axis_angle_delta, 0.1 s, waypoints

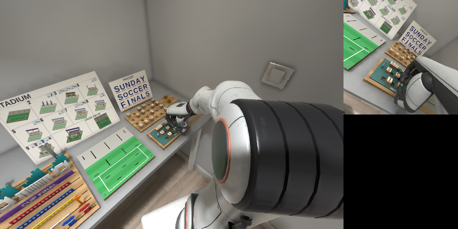R 477 -89 35, -1 0 -100, 93 37 -1, 2, tips 25 49 154, 26 82 157, 9 63 89, -14 60 80, -31 60 72. Camera 16 125 637, 66 -27 -70, -38 -92 0

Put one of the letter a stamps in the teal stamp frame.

position: 0.0 0.0 -0.3; gripper: 0.0; thumb: 0.1 0.5 -0.2; index: 0.1 -0.5 -0.3; middle: 0.0 0.0 0.1; ring: 0.1 -0.1 0.1; little: 0.1 0.0 0.0
